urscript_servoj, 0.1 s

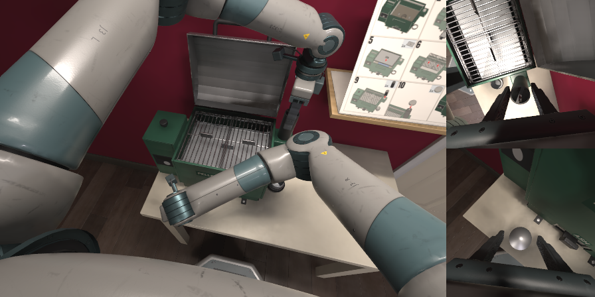R joints 61 -11 -117 104 -143 82 99, 344 196 24, 30 17 -94, 49 -87 0, 88. L joints 104 -2 -116 79 -70 68 -26, 613 -99 276, 0 0 -100, 99 -16 0, 55. Torso joints 766. Base. Head 12 55. Camera 127 15 760, 56 12 -82, 21 -98 0
servoj([1.0690, -0.1850, -2.0338, 1.8195, -2.5003, 1.4267, 1.7196]) # right
rq_move(80) # right
servoj([1.8173, -0.0327, -2.0184, 1.3752, -1.2219, 1.1887, -0.4485]) # left
rq_move(145) # left
set_torso([0.766])
set_base([0.000, 0.000, 0.0000])
set_head([0.2101, 0.9600])

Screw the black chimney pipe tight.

servoj([1.8190, -0.0337, -2.0211, 1.3748, -1.2196, 1.1862, -0.4160]) # left
set_base([0.000, 0.000, -0.0003])
